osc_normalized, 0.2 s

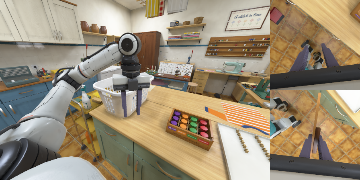R 340 -299 296, 0 -1 -100, 73 -69 0, 19. L 343 299 297, 0 0 -100, 84 -54 0, 44. Base. Head 46 25. Camera 135 66 546, 63 65 -42, 72 -70 0

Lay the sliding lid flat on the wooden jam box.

[0.000, 0.000, 0.000, 0.000, 0.000, 0.000, 1.00, 0.000, 0.000, 0.000, 0.000, 0.000, 0.000, 0.31, -0.228, -0.013, 0.186, 0.000, 0.000]
